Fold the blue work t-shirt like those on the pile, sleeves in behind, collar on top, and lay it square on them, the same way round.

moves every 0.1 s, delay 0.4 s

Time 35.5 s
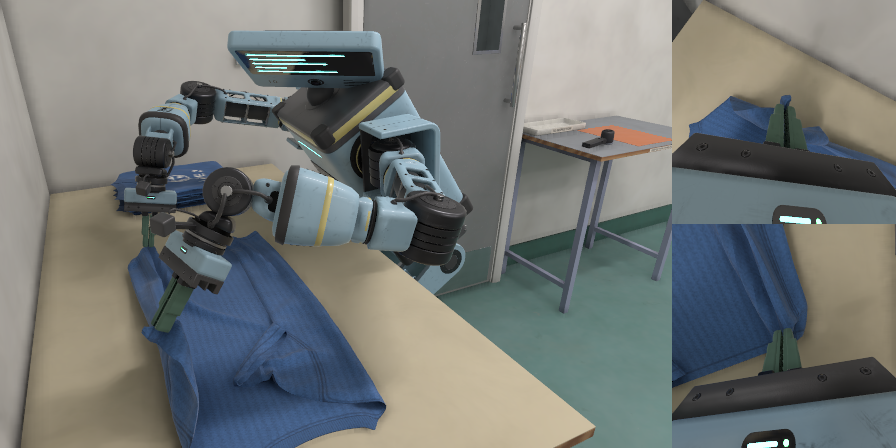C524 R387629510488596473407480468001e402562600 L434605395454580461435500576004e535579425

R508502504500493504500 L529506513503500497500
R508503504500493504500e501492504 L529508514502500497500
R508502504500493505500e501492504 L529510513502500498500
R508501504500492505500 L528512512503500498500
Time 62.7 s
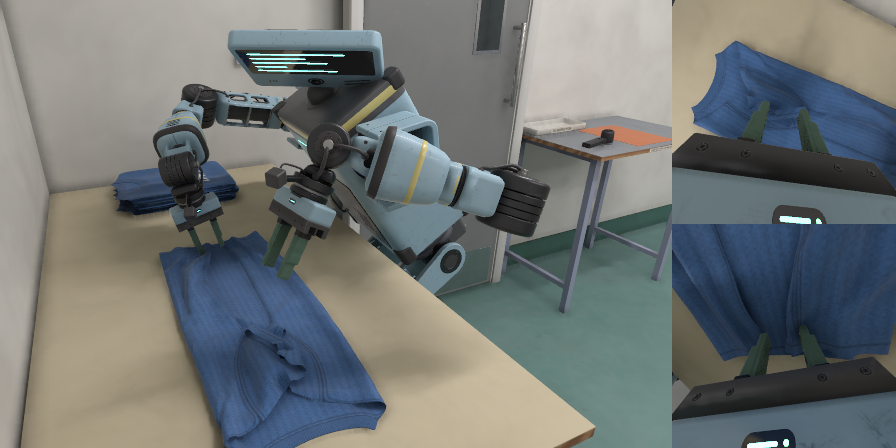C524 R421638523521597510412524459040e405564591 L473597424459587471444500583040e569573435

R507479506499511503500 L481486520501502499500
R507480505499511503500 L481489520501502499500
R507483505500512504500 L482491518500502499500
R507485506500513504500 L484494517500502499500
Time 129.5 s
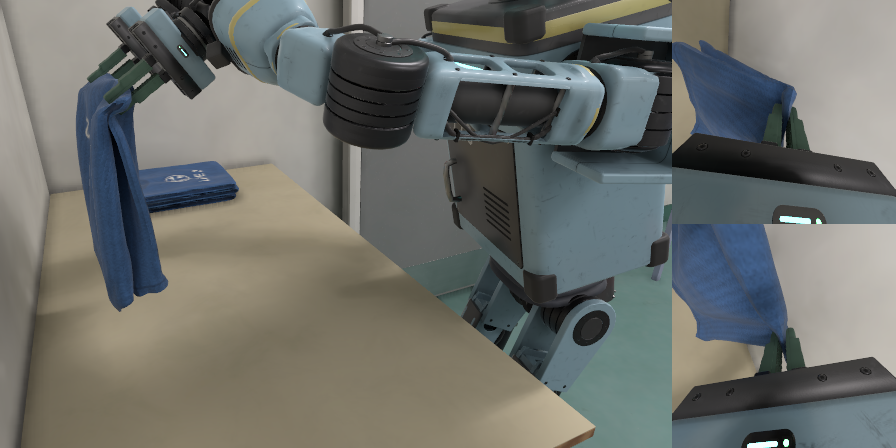C524 R398530459429557459450418472007e481528537 L422529415428557460450418472008e507520378

R500498500e502519482
R499500500500501501500e502519481
Re503518480
Re504516479
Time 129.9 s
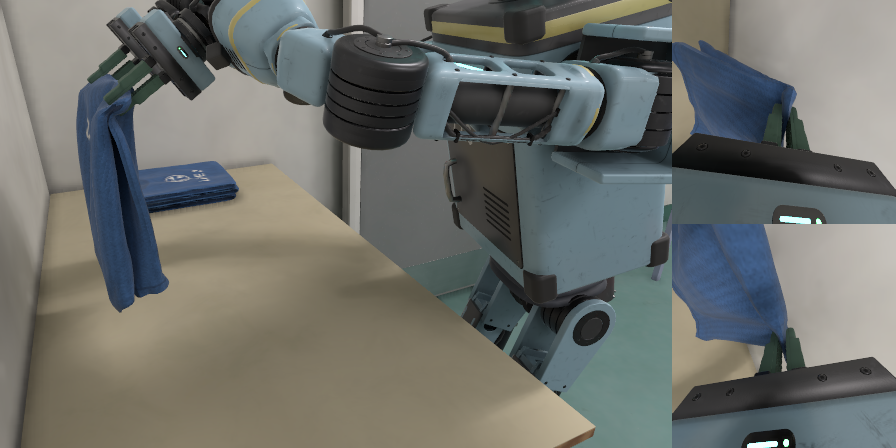C524 R398530459429558459450418472007e481537532 L422530415428557460450418472008e507520378

Re504514478
Re503510483
hold
R500498501
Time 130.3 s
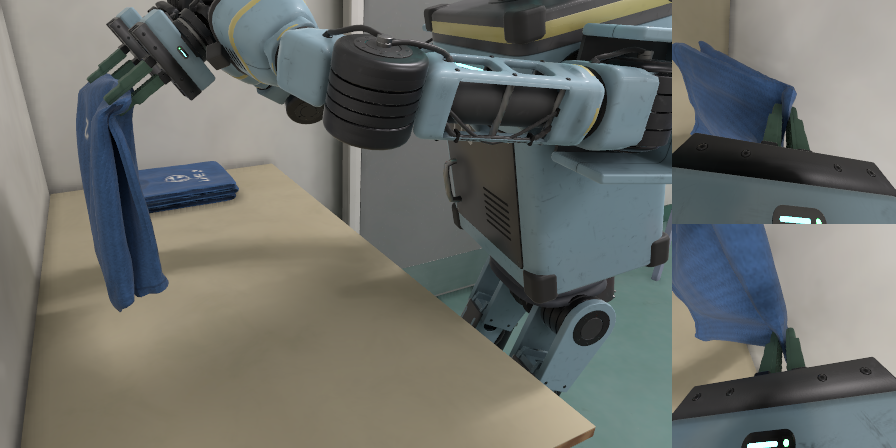C524 R398531459429557460450418472007e482545524 L422530415428557460450418472008e507520378

hold
hold
hold
hold
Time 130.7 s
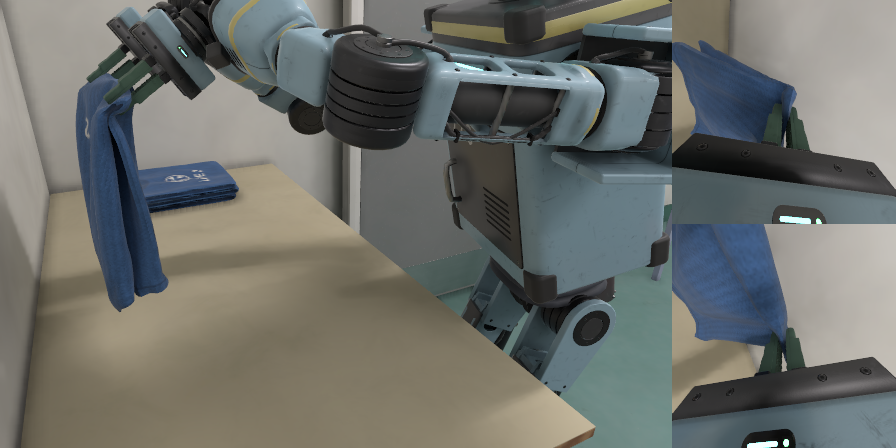C524 R398530459429557460450418472007e484549517 L422529415428557460450418472008e507520378

hold
R500500500
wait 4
Re501501496
Re502504491
Re503506487
Re503506487
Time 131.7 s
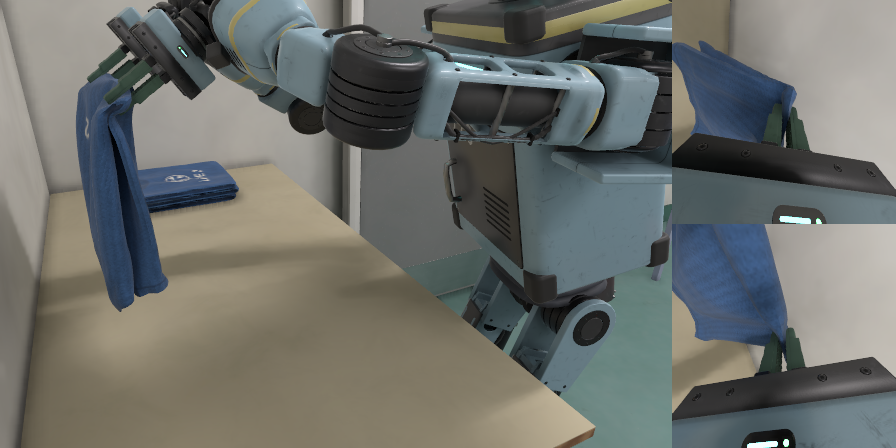C524 R398530459429557460450418472007e484549517 L422530415428557460450418472008e507520378

hold
hold
hold
hold
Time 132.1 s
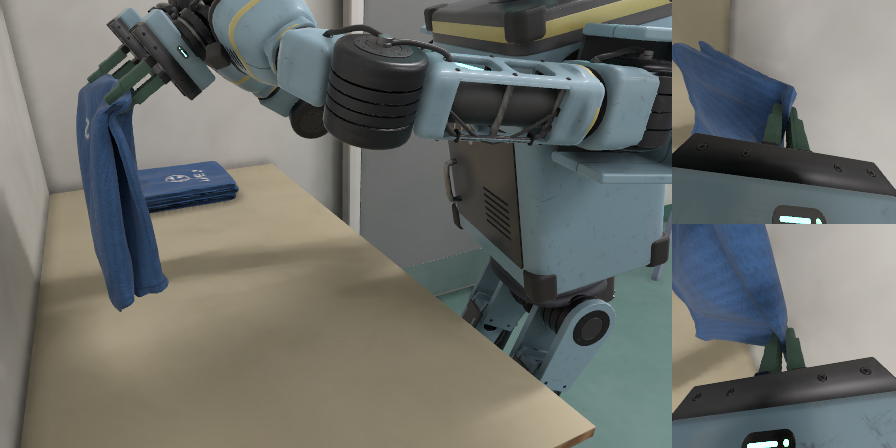C524 R398531459429557460450418472007e484551514 L422530415428557460450418472008e507520378

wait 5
B500499500
B501497500
B502494500
B502492499
B502490499
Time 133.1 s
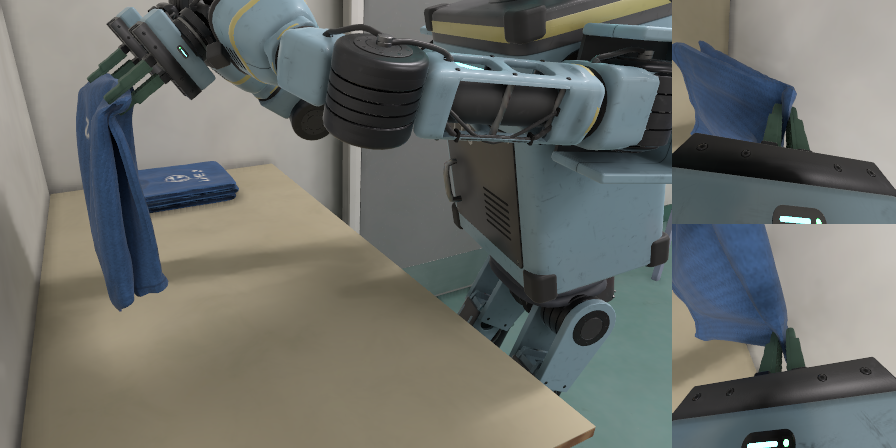C524 R398531459429557460450418472007e485551512 L422530415428557460450418472008e507520378

B503488499
B504486499
B505484499
B505481499
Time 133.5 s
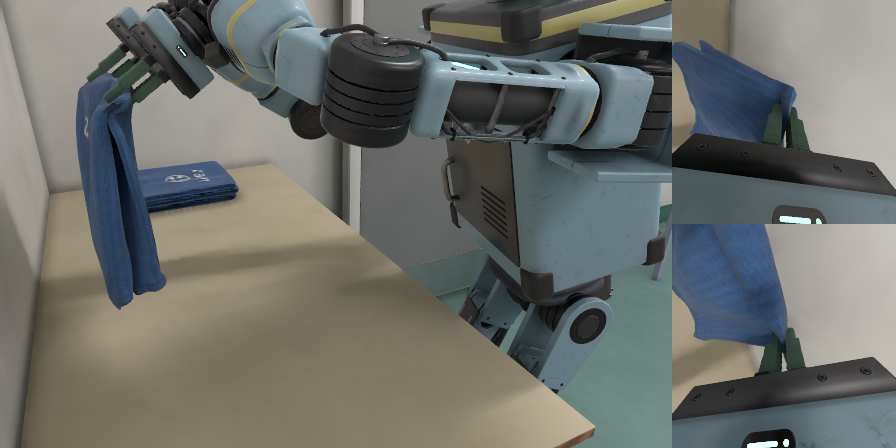C524 R397531461429557460450418472007e484551514 L421530417428557460450418472008e506520380

B505479499
B506478499
B506476499
B507474498
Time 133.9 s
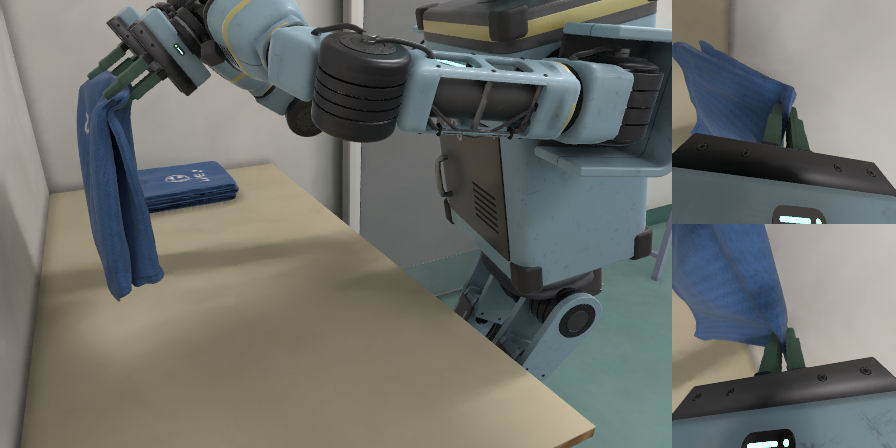C524 R394530467428557460450418473007e481551520 L419529423428557460450418472008e503520386

B507473498
B508471498
B508470498
B509468498
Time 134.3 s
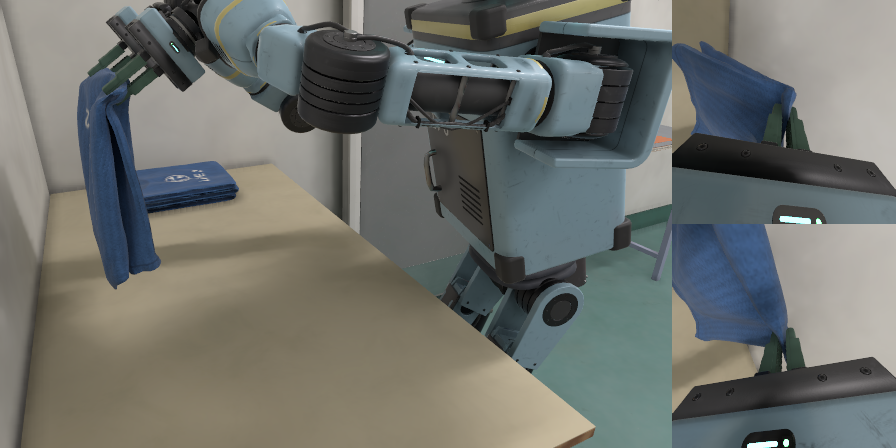C524 R390530477428557460450418473007e477551530 L414529433428557461450418472008e498520396

B509467498
B509466498
B509465498
B510463498
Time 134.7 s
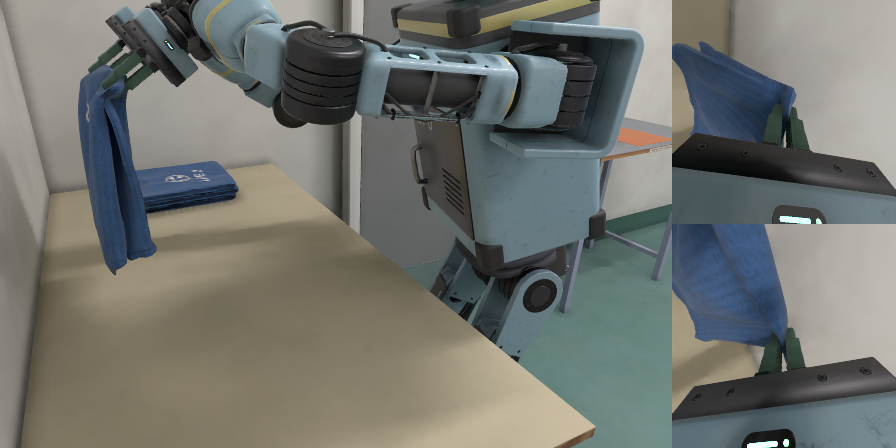C524 R384530490428557461449418473007e472551542 L408530446428557461450418473008e492520408

B510462498
B510462498
B510461498
B510461497
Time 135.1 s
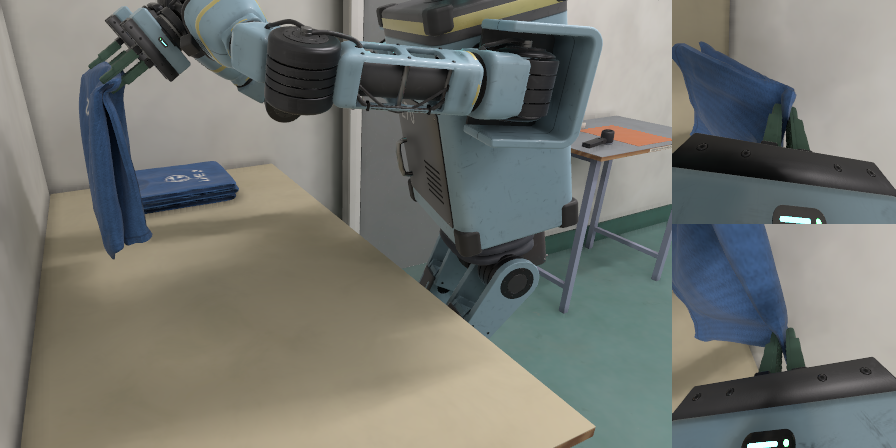C524 R378531505428557461449418473007e466551557 L402530461428557462449418473008e485520423

B510461497
B511460498
B511459498
B511460498
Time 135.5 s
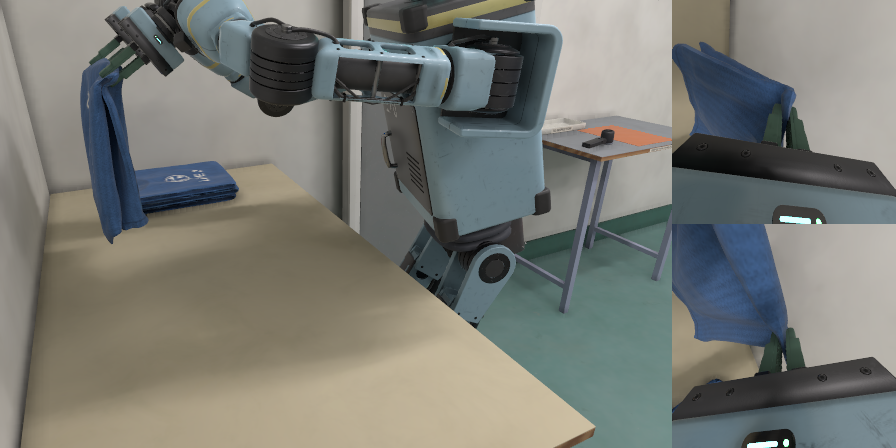C524 R371531523428557462449418474007e459551573 L394530478427557462449418473008e478520439

B510460497
B510460497
B510461498
B511461498
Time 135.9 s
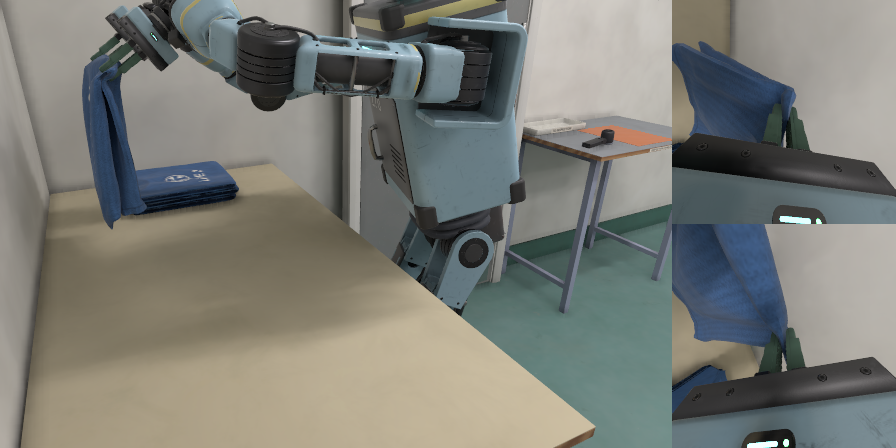C524 R363530541427557462449418474007e452551591 L387530496427557463449418474008e470520456

B511461498
B510462498
B509463498
B509464497
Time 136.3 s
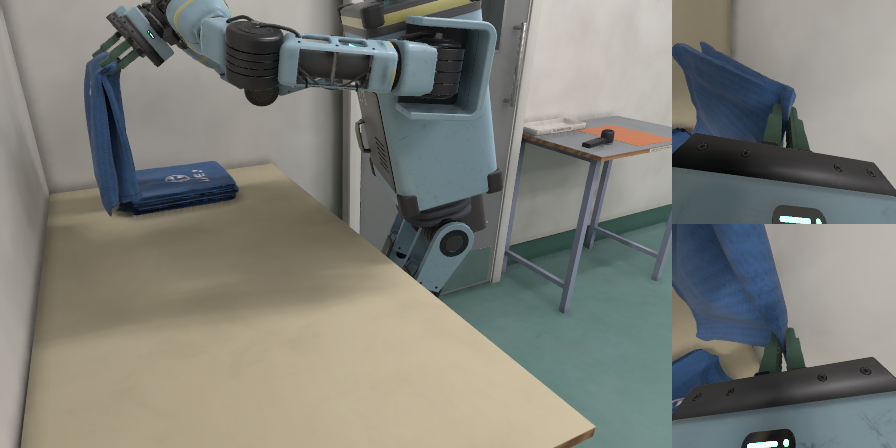C524 R356530559427557463449418474007e446551608 L379529514427557463449418474008e462520473

B509465497
B509466498
B509468498
B509469498
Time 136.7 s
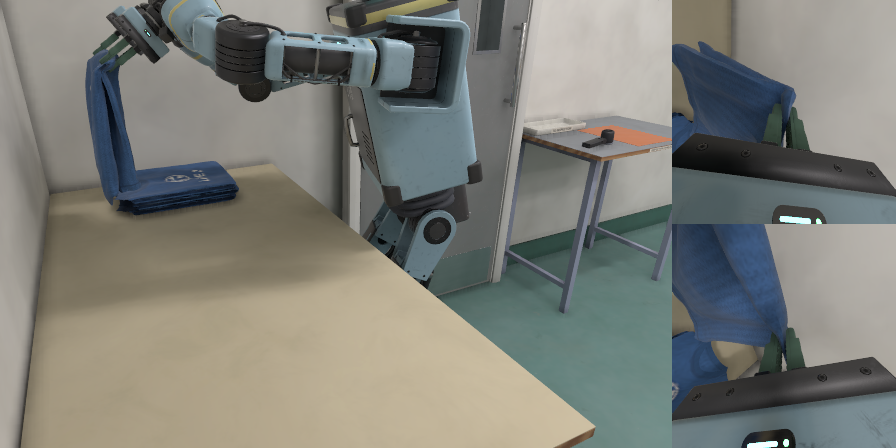C524 R349531576427557463449418475007e439551625 L372530531427557464449418474008e455520490

B508470498
B507472499
B507474499
B507475498
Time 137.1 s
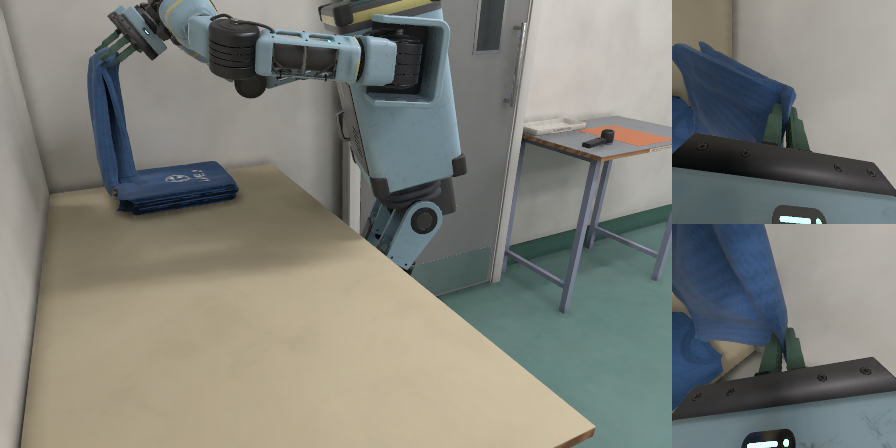C524 R344531592427557464448418475007e434551640 L366530546426557464448418475008e448520505

B506476498
B506478499
B505481499
B504483499
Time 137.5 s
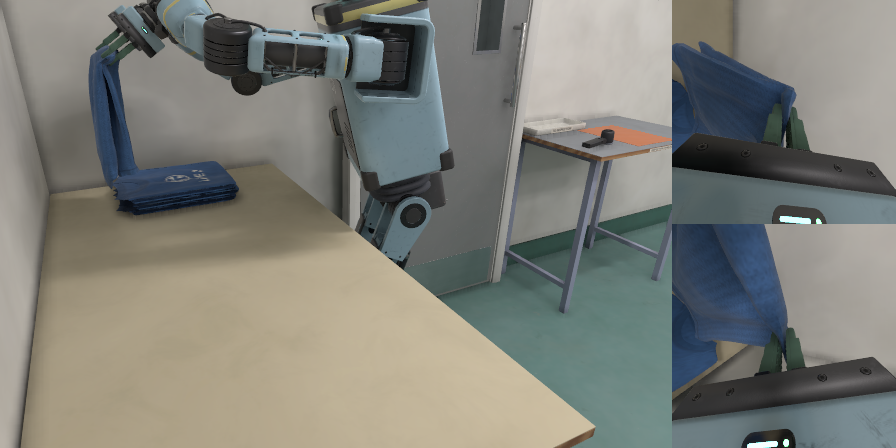C524 R339531605426557464448418475007e429551652 L361530559426557464448418475008e443520517

B504485499
B504487499
B503489499
B502491500
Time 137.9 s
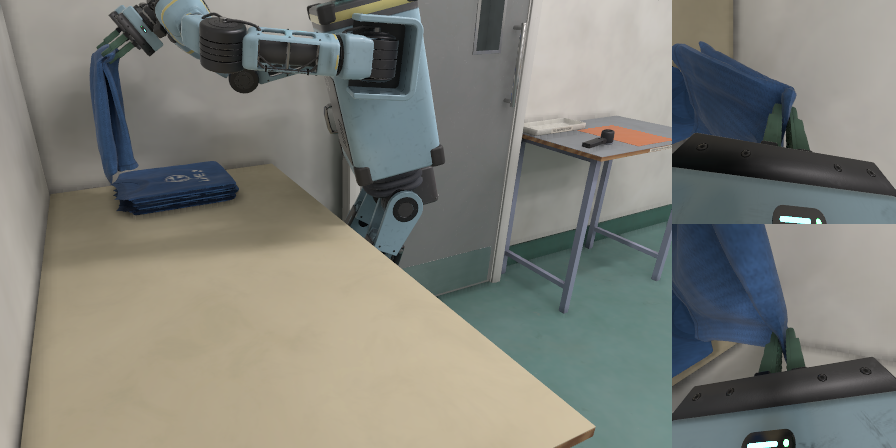C524 R335531615426557464448418476007e425551662 L357530569426557465448418475008e439520527

B502493500
B501495500
hold
hold
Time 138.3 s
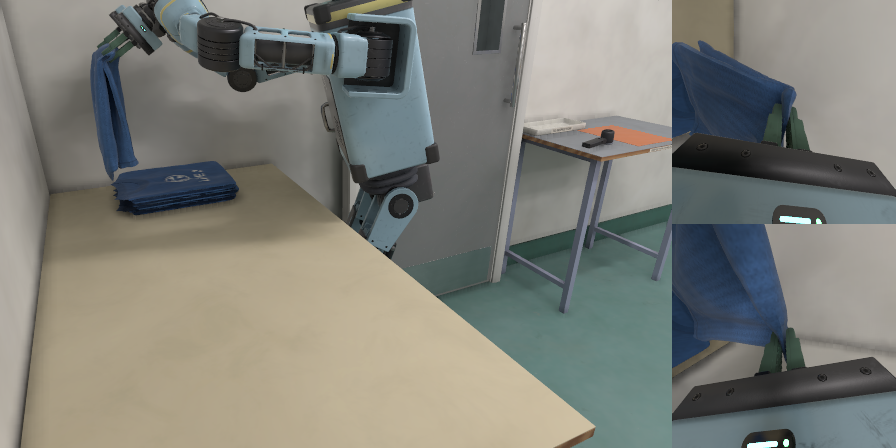C524 R333531621426557465448418476007e423551668 L354530575426557465448418476008e436520533

hold
hold
hold
hold
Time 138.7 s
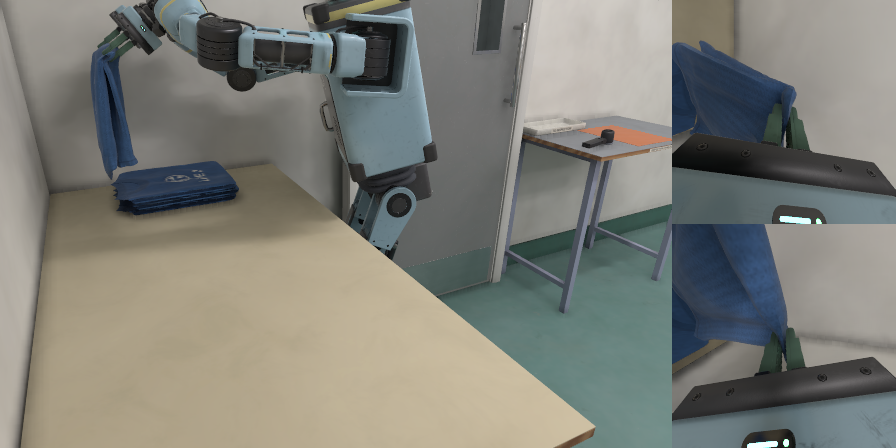C524 R332531623426557465448418476007e423551670 L354530577426557465448418475008e436520535

hold
hold
hold
L500500500
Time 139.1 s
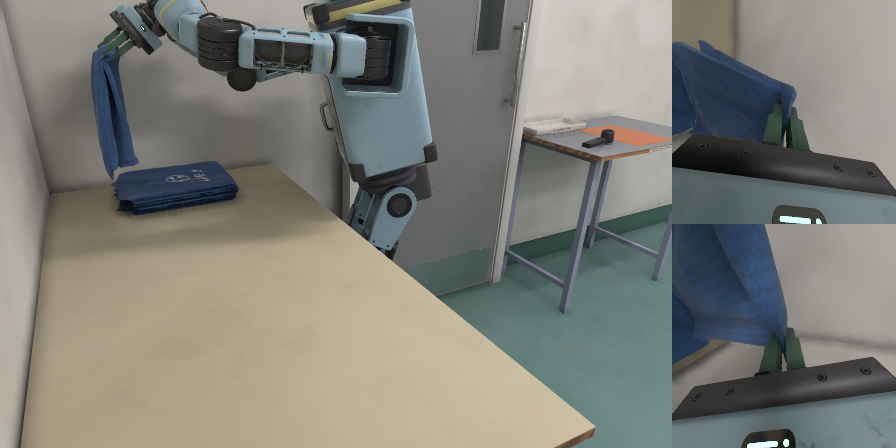C524 R332531623426557465448418476007e423551670 L354530577426557465448418475008e436520535

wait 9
R500500500
R499500500 L499500500
R498501501e499498506 L498501501
R497502501e498497509 L497502502
R496503502e498497508 L496503503
R494504503e499497507 L494504503
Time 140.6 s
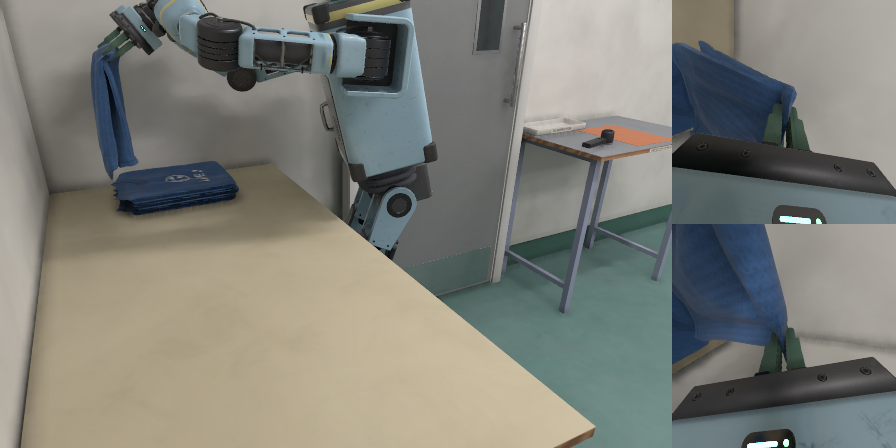C524 R332531623426557465448418476007e423551670 L354530577426557465448418475008e436520535

R492505503e499496506 L492505503
R491506504e499496506 L491506503
R490507504e498496507 L491507504
R489506504e498494508 L490507505
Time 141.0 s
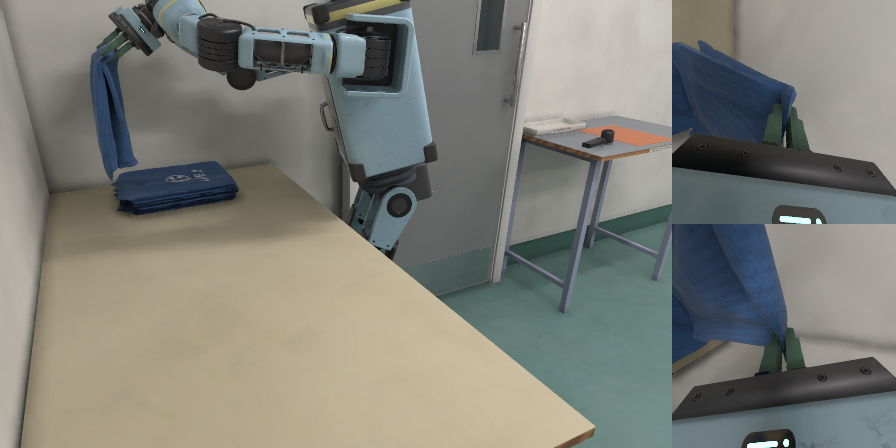C524 R331532623426557465448418476007e422550672 L353531578426557465448418475008e435520536

R489507505e498493509 L489508505
R489506505 L489506504
R489508505 L490508504
R490507504 L490507504
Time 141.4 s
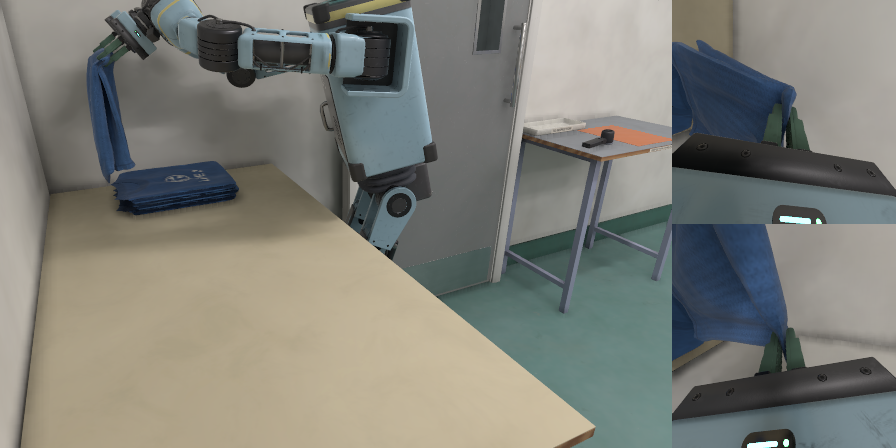C524 R327534625426557465448418476007e422548675 L349533579426557465448418475008e435521539

R490505504 L490506504
R491505504 L491505504
R492505504 L492506504
R494505503 L493505503
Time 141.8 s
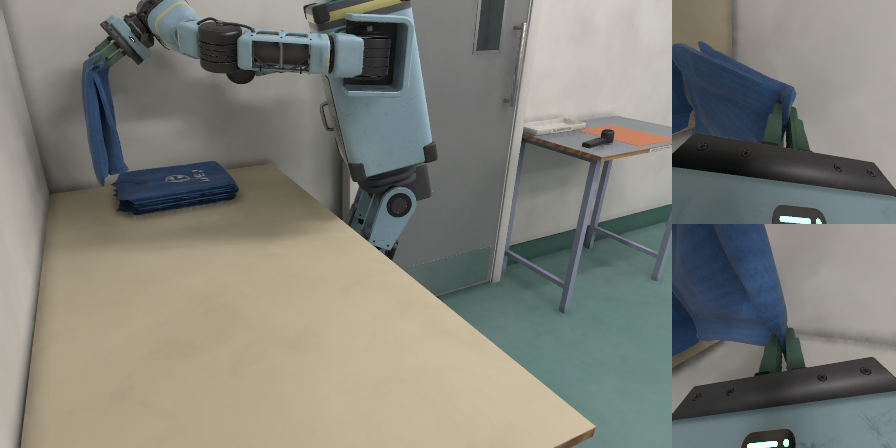C524 R322538627426557465448418476007e421546677 L344537581426558465448418475008e434522544

R495504502 L495503502
R496502501 L497502502
R498501500 L498501500
R499500500 L499500500
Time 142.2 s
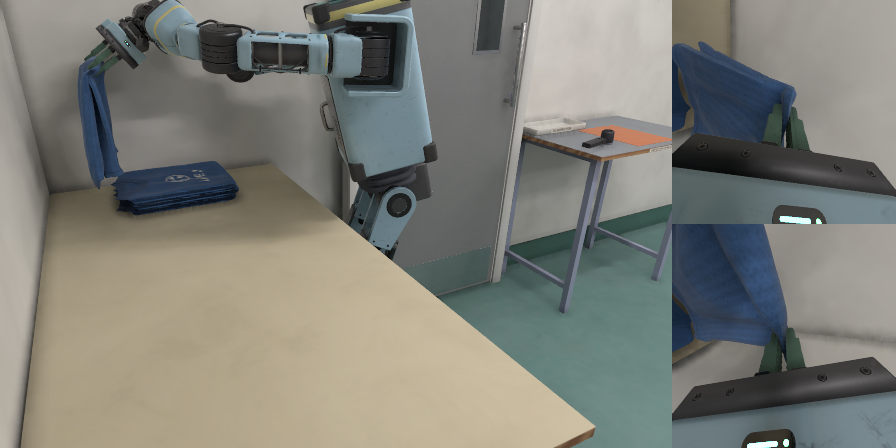C524 R318540629426557465448418476007e421545677 L340539583426557465448418475008e434523548

hold
hold
hold
hold
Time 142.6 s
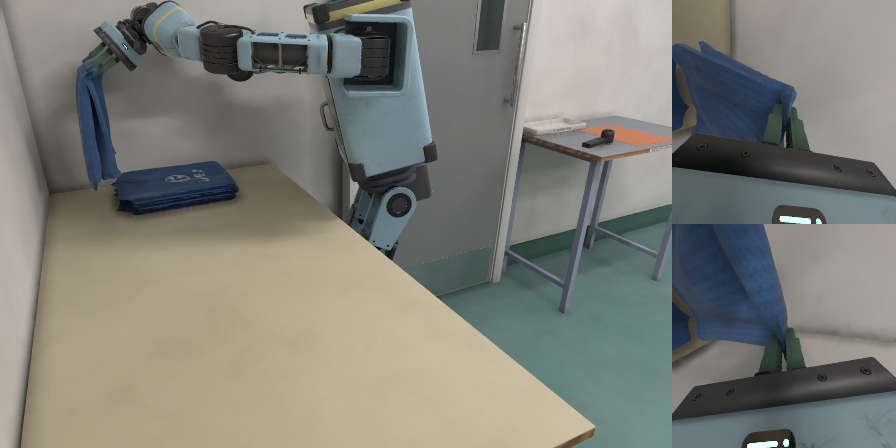C524 R316541630426557465448418476007e421544676 L338541583426557465448418475008e434524551

L500500500
hold
hold
hold
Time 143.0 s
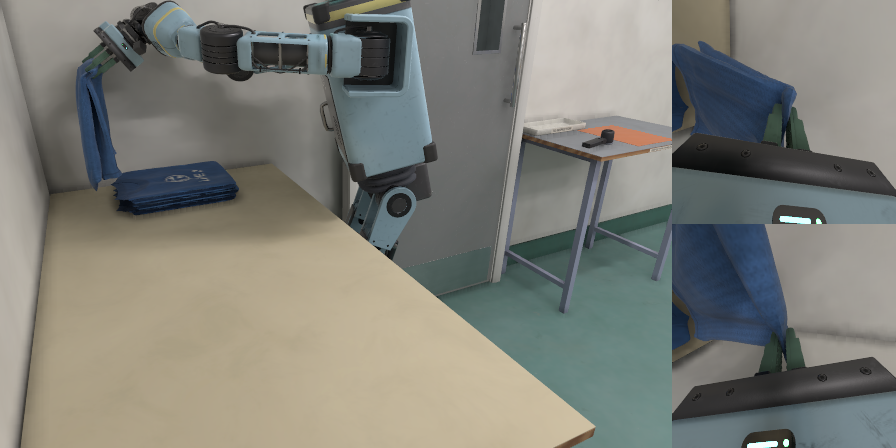C524 R316541630426557465448418476007e421544676 L338541583426557465448418475008e434523551

hold
R501504501 L501503501
R502508501 L502507501
R503511502 L503511501
R504511502 L504511502
R505511503 L506511502
R507512503 L507512503
R508511504 L508512504
R509511504 L509510505
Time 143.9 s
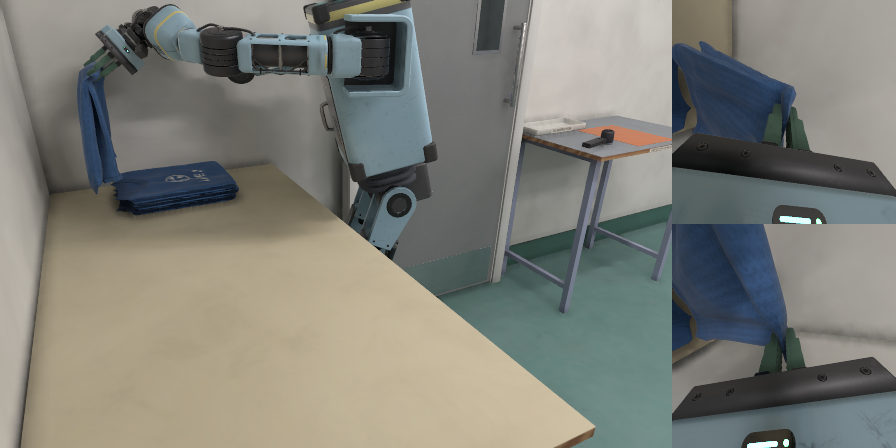C524 R317544630426557465448418476007e421547677 L339544584426557465448418475008e434525550

R510509505 L510509505
R510508505 L511508504
R509506505 L509506504
R507504504 L507504503
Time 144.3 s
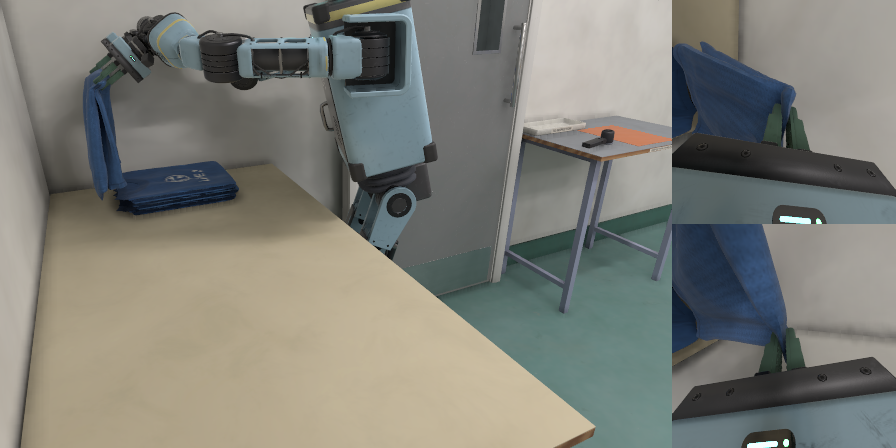C524 R320549631426557465448418476007e423552681 L342549585426557465448418475008e434529548

R504502501 L504503502
R502500500 L502501501
Re500502497
hold
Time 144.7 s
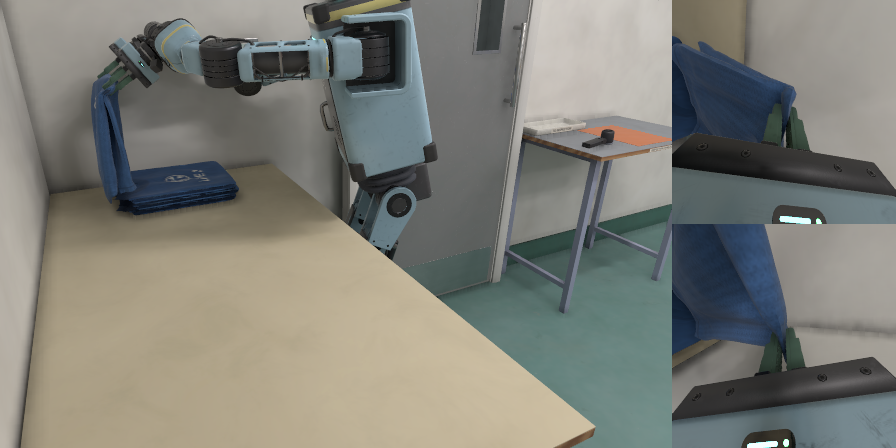C524 R324553633426557465448418476007e425558685 L346552587426557465448418475008e434531547

hold
hold
R500500500
hold
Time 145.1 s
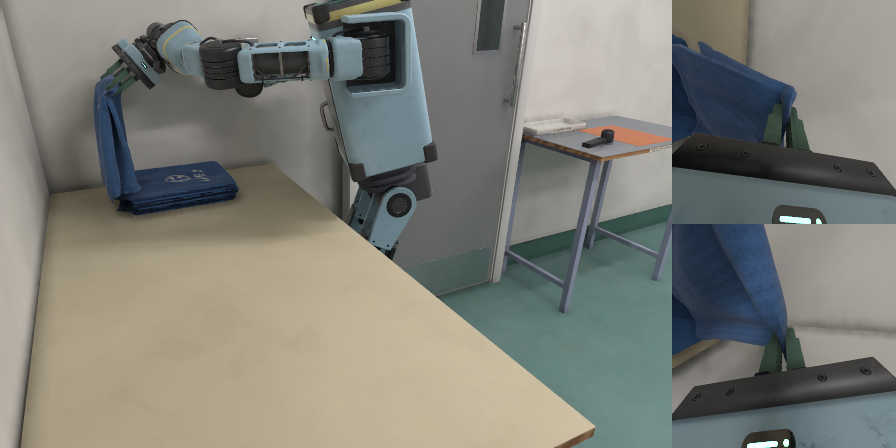C524 R325553634426557465448418476007e426559685 L347553588426557465448418476008e434532546

hold
hold
hold
hold
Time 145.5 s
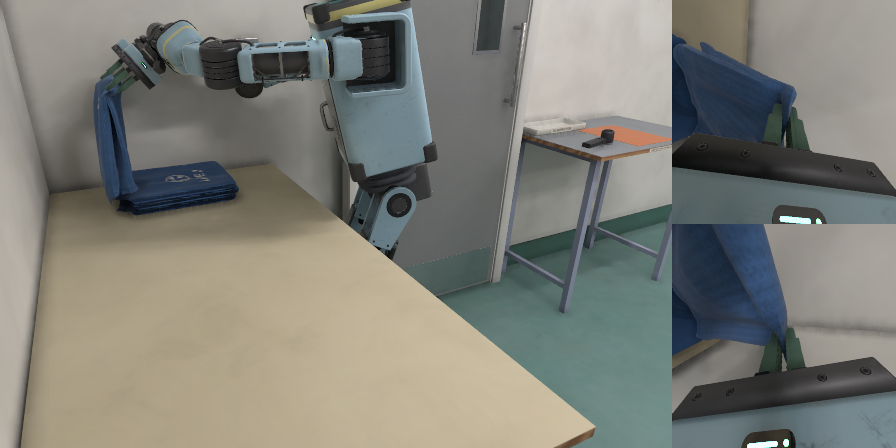C524 R325553634426557465448418476007e426559685 L347553588426557465448418475008e434532546

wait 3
R499498500 L499498499
R497495499 L497495499
R495492497 L495492498
R494491496 L494491497
R492492496 L492492496
R491495496 L490494495
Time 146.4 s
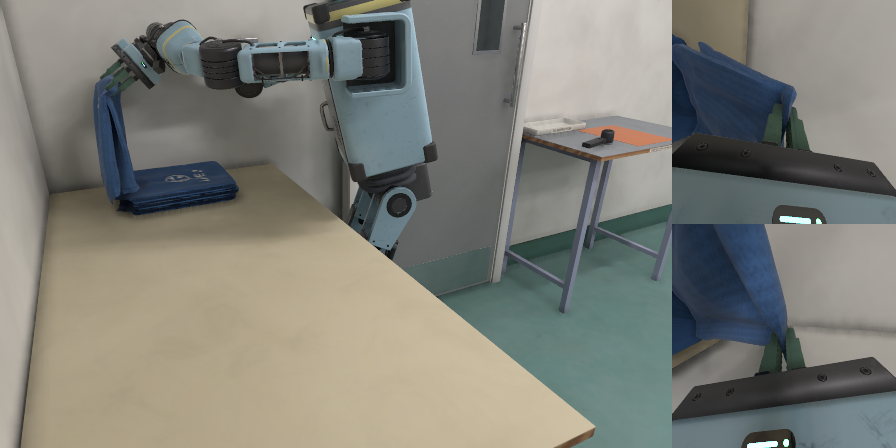C524 R325553634426557465448418476007e426559685 L347552587426557465448418475008e434531546

R489497495 L489497495
R489499494 L489499495
R490499494 L490500495
R491499495 L490500495
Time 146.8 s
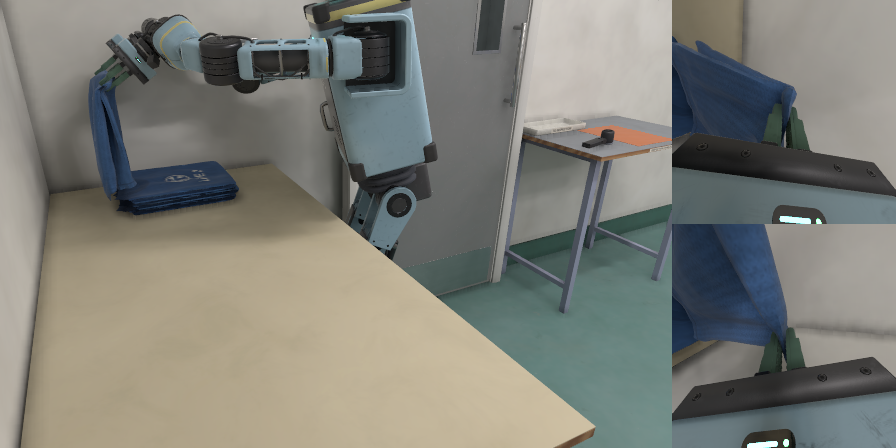C524 R322550632426557465448418476007e424555682 L344549586426557465448418475008e434529547

R492499496 L492499496
R494500498 L495499497
hold
L499500500
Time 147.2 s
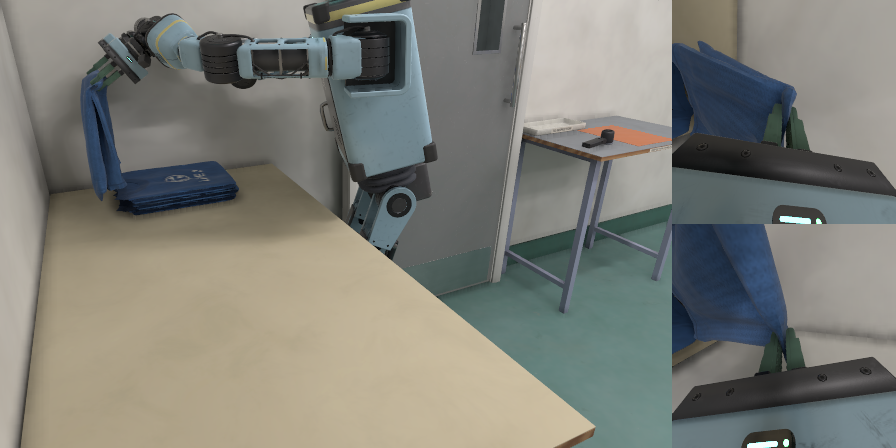C524 R317550630426557465448418476007e422550678 L339549584426557465448418475008e434529549

R500499500
hold
hold
hold
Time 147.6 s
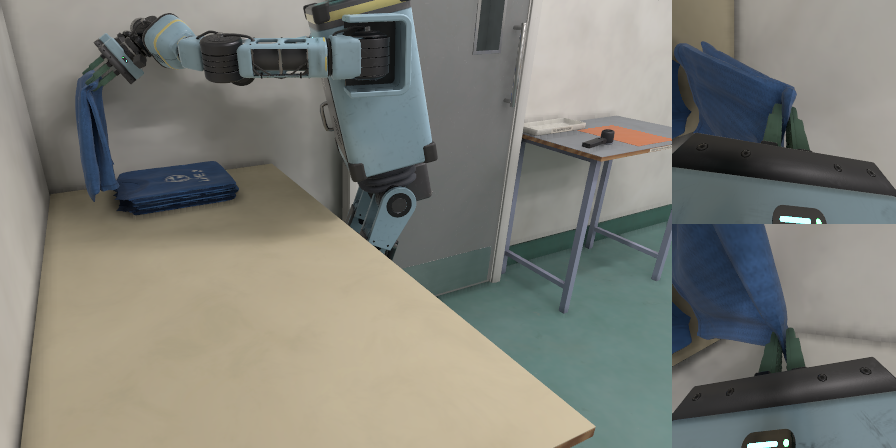C524 R315549629426557465448418476007e421547676 L337549583426557465448418475008e434528550

R500500500
hold
hold
R499500500 L499499500500499500500 B499503498
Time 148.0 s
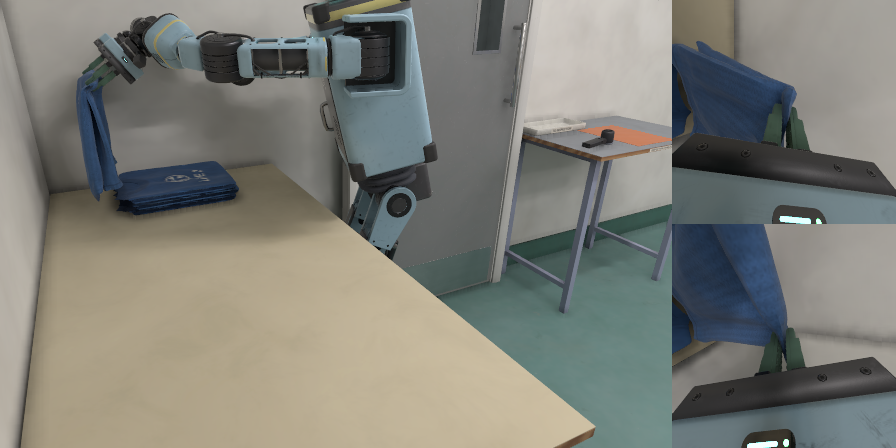C524 R315549629426557465448418476007e421547676 L337549583426557465448418475008e434528551

R497500500501499501500 L499499501 B499506496
R497499500501498501500 L500499501500499501500 B499509494
R497499499500498500500 L499500500500498501500 B498511493
R495500500 L497500501 B497513492
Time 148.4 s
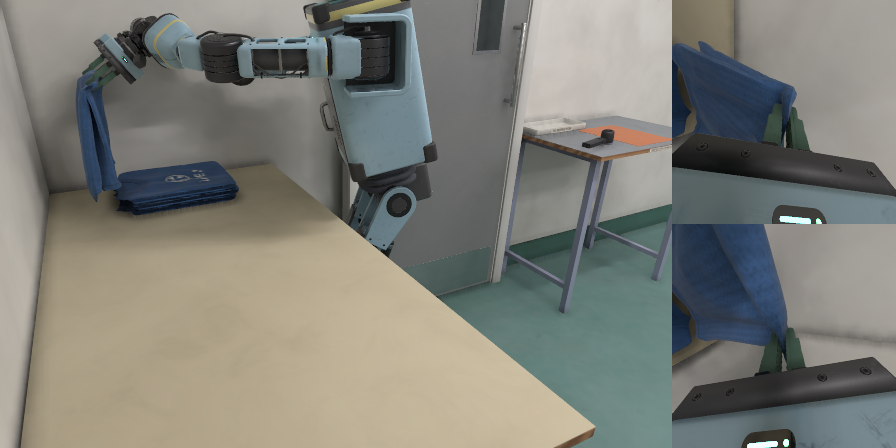C524 R315549629426557465448418476007e421547676 L337549583426557465448418475008e434528551

R495499501500498501500 L498499503500498500500 B497514491
R496498501500498501500 L499499503 B498514491
R496500501 L498500502500498501500 B498513492
R495500501500499500500 L497500501 B498512493
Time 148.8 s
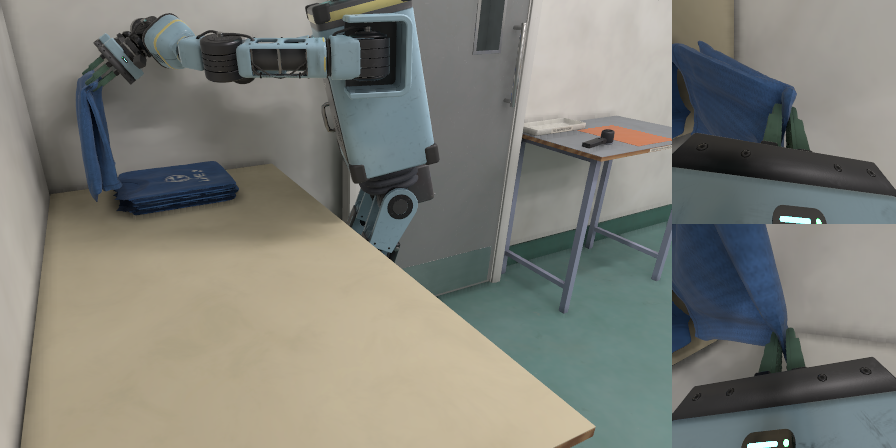C524 R315550629426558465448418475007e423546674 L337549583426557465448418475008e434528551

R496500501500498500500 L498499502500499500500 B498510494
R498499501 L500498502500499500500 B499507495
B499504497
R499500501
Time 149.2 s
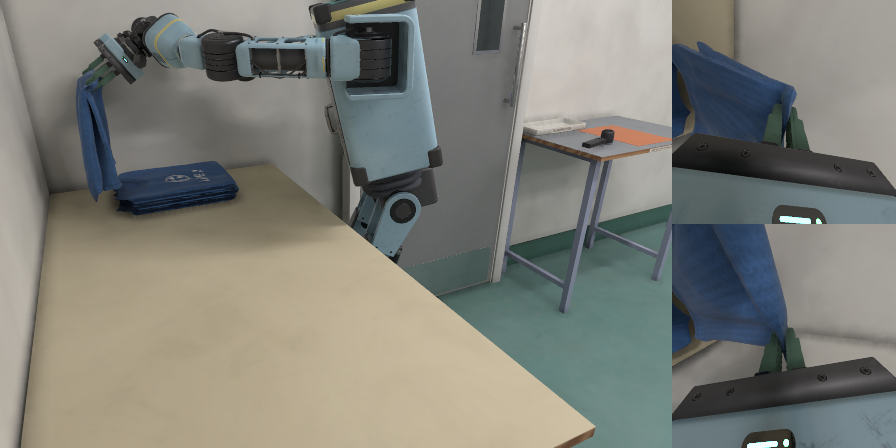C524 R315549629426557465448418476007e426543669 L337549583426557465449418475008e434528551

L499501501
hold
L500500500
hold
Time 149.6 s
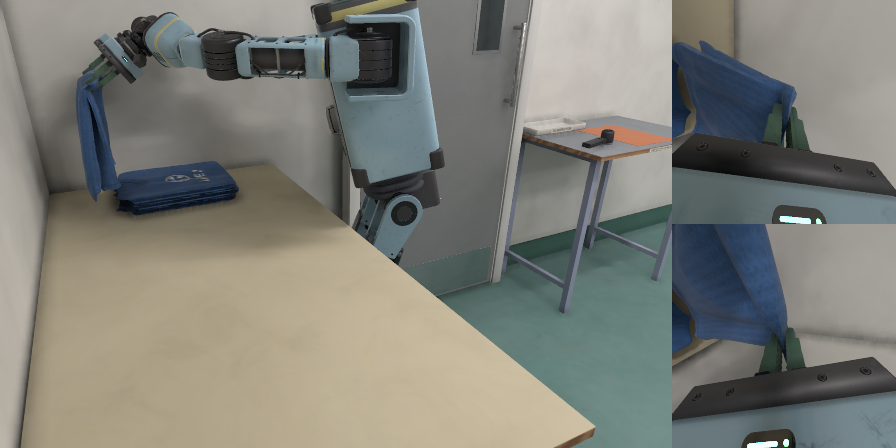C524 R315549629426557465448418476007e427541666 L337549583426557465448418475008e434527551

hold
hold
hold
hold
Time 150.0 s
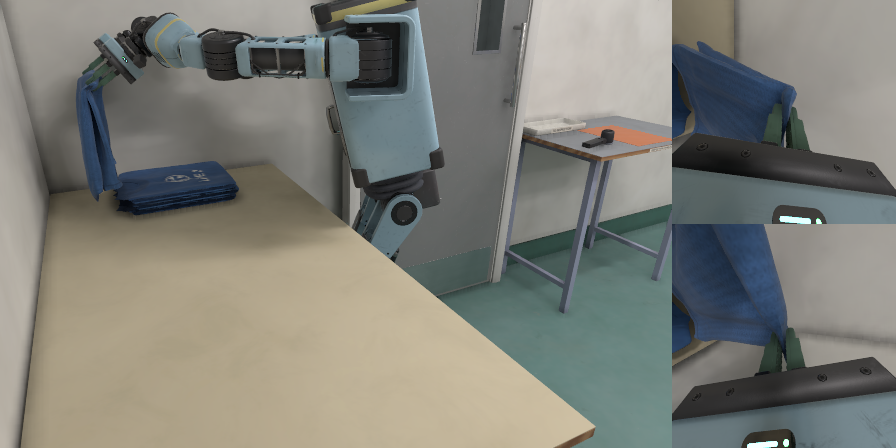C524 R315549629426557465448418476007e427541666 L337549583426557465448418475008e435527551

hold
R499502499 L499502499
R497504499 L497504499
R496506499 L496506499
R496506499 L497506499
R498507500 L498506499
R498507500 L498507499
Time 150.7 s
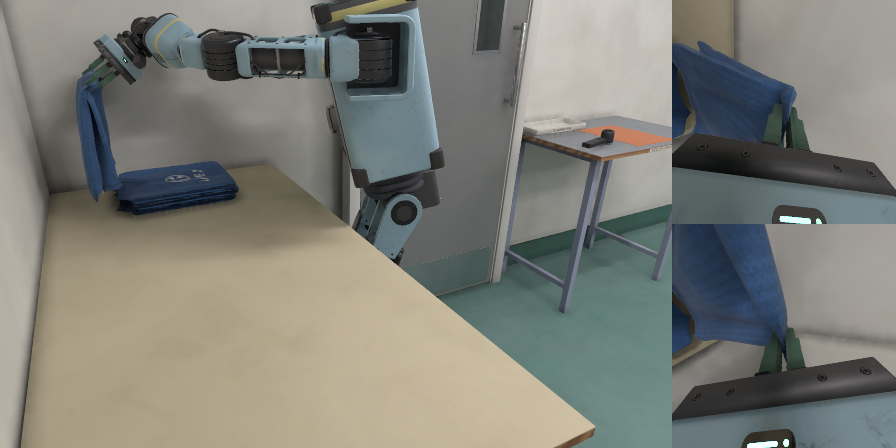C524 R315550629426557465448418475007e427540666 L336549582426557465448418475008e435527551

R499509500 L499508500
R501509500 L500509501
R503509501 L502509502
R504509502 L505510503
